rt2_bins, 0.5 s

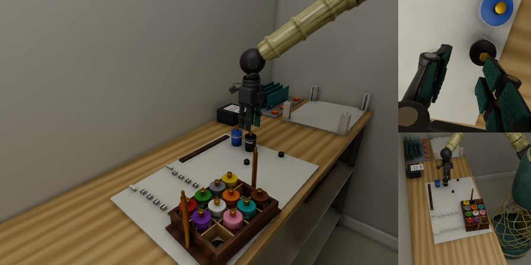R 733 -178 1003, 0 1 -100, 4 -100 -1, 44. Base. Camera 187 482 1390, 71 -54 -44, -63 -78 -6

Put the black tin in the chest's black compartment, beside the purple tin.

0 139 108 115 128 128 128 154 128 128 128
